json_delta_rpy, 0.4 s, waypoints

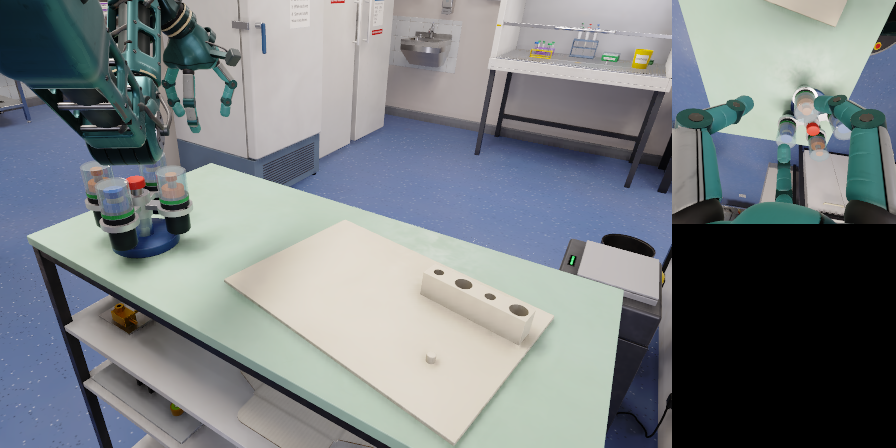R 526 247 284, 10 6 -99, -88 48 -6, 80, tips 0 -49 152, 42 24 153, -42 24 153. Base. Camera -122 -372 528, 78 39 -48, 46 -89 3

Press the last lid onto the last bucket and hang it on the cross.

{"done": true}
